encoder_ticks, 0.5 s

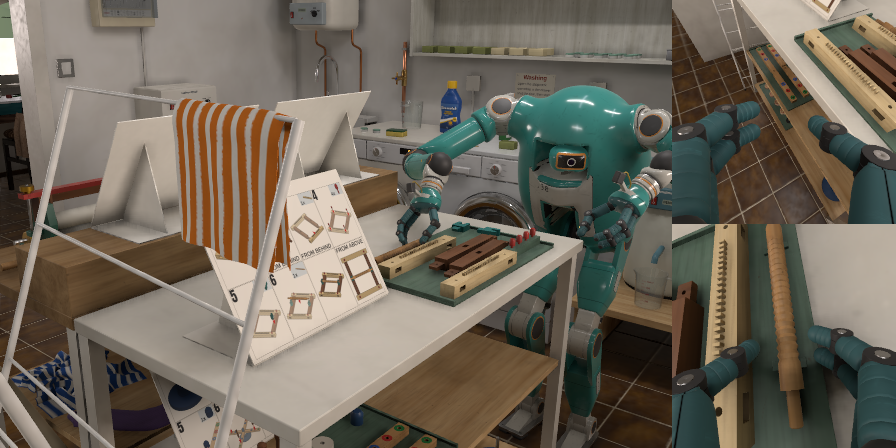R joints 66 47 -38 98 35 -70 151, 664 -156 34, 67 14 -72, -4 -97 -23, 47, tips 0 -31 145, 12 29 146, -12 36 147. L joints 48 66 -10 104 -111 56 -87, 633 294 134, 71 -38 -59, -48 -88 -1, 43, tips 0 31 145, 12 -30 146, -12 -30 146. Torso joints 420. Base. Camera 2057 805 577, -72 -64 -29, -66 75 0
2802,2578,1619,3168,2446,1252,3770,47,0,-31,145,12,29,146,-12,36,147,2589,2803,1937,3232,780,2688,1063,43,0,31,145,12,-30,146,-12,-30,146,420,0,0,2048

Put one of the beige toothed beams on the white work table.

2827,2543,1592,3158,2429,1238,3794,31,0,-31,145,12,30,146,-12,24,146,2588,2803,1937,3231,781,2687,1062,44,0,31,145,12,-30,146,-12,-30,146,420,0,0,2048
